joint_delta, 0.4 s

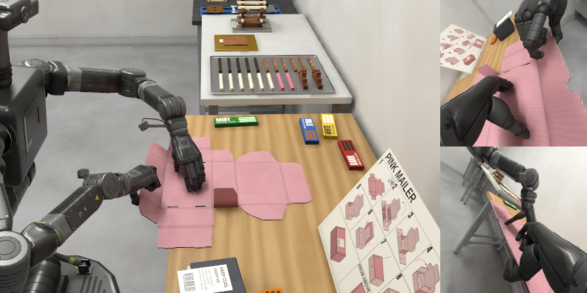R joints 69 64 -77 130 51 -29 23, 426 -89 41, 24 33 -91, 52 75 41, 28, tips 16 17 106, 16 77 108, 6 44 74, -10 40 66, -21 39 59. L joints 80 29 -75 93 77 -59 -5, 527 6 16, 2 -1 -100, -41 91 -1, 96, tips 15 12 123, 21 -106 124, 4 -107 125, -13 -107 122, -28 -104 102. Torso joints 197. Base. Camera 609 -1194 896, 2 84 -54, 100 -3 0

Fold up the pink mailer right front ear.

R404613559512396582594499t499500500i500500499m500499501r500500500l500500499 L501490489487501483501500t500500500i500500500m500502502 B500500500
